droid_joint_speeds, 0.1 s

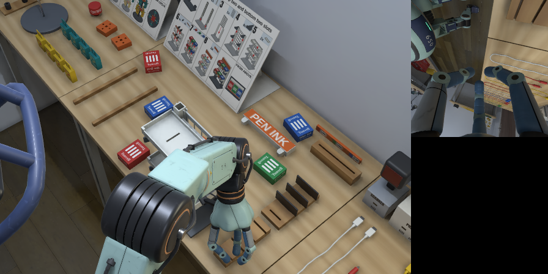R joints -23 25 101 -19 73 56, 390 88 1025, -25 -41 -88, 91 -41 -7, 21, tips 0 -18 146, 16 9 147, -16 9 147. Torso joints 298. Base. Camera 45 -247 2062, 39 48 -79, 77 -64 -1

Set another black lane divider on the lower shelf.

[0.49, 0.26, -0.49, 0.68, 0.18, 0.40, 0.85, 0.000, 0.000, 0.000, 0.000, 0.000, 0.000, 0.000, 0.000, 0.000, 0.000, 0.000, 0.000, 0.00]
